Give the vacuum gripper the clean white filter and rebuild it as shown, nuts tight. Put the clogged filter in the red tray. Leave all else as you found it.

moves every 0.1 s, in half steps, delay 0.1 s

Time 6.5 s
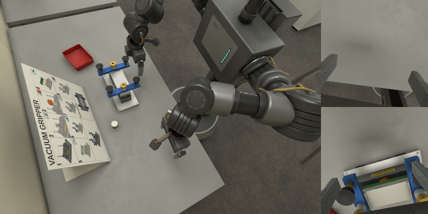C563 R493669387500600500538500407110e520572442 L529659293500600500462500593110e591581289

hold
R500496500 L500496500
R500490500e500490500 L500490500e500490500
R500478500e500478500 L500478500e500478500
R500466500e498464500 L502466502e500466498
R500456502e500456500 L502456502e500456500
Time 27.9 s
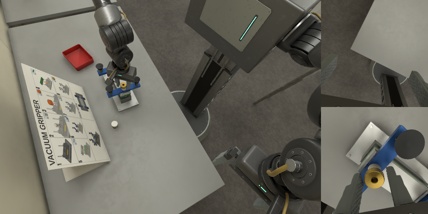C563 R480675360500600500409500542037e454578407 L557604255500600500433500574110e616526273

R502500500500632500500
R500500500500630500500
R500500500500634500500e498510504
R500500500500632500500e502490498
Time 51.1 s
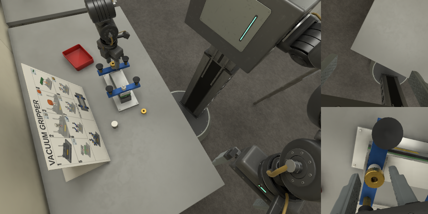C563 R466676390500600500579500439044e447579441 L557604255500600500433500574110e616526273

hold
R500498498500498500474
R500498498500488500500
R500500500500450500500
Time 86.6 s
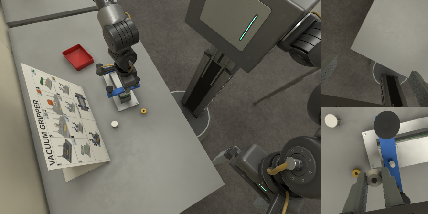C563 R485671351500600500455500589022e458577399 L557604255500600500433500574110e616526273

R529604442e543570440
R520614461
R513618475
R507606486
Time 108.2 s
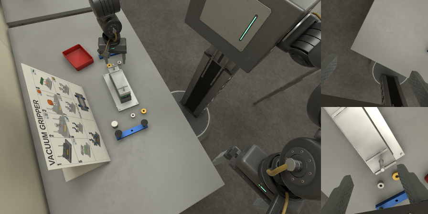C563 R471670385500600500402500478068e448576432 L557604255500600500433500574110e616526274

R513556449500462498500
R509564472498476498500
R503560488498490500500
R502548496
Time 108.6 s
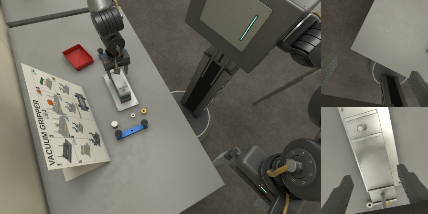C563 R473678376500600501410501457068e449581424 L557604255500600500433500574110e616526274

R500536500
R500528502
R500516500
hold
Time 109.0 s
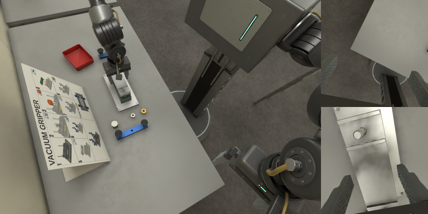C563 R473686375500600500410500455068e449587422 L557604255500600500433500574110e616526274

R500500500
hold
hold
R500500500500500500473
hold
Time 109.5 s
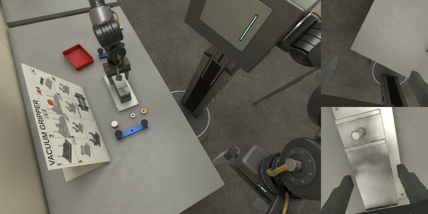C563 R473687375500600500410500456068e449588422 L557604255500600500433500574110e616526274

hold
hold
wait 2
R500488500
R500472500
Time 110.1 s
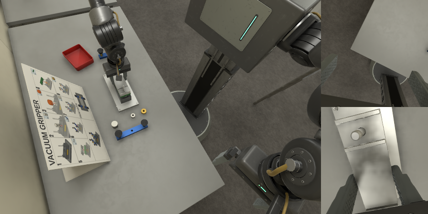C563 R473687375500600500410500456052e449587422 L557604255500600500433500574110e616526274

R500452500
R502442502
R500434500
R498434498
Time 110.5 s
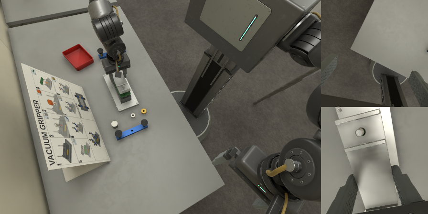C563 R473678375500600500410500456052e449581424 L557604255500600500433500574110e616526274

R483444491e502454504
R463464482
R440492469
R422522460
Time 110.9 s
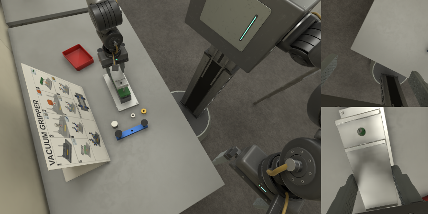C563 R469669373500600500410500456052e449575424 L557604255500600500433500574110e616526274

R418550458
R422572462
R436588469
R449600475
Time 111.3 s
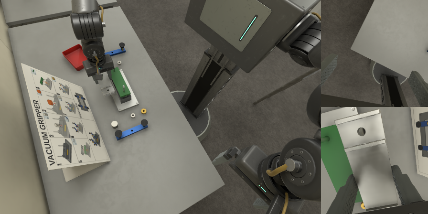C563 R455677366501600500410501456052e450580420 L557604255500600500433500574110e616526274

R463602482
R475600487
R486590495
R494570498
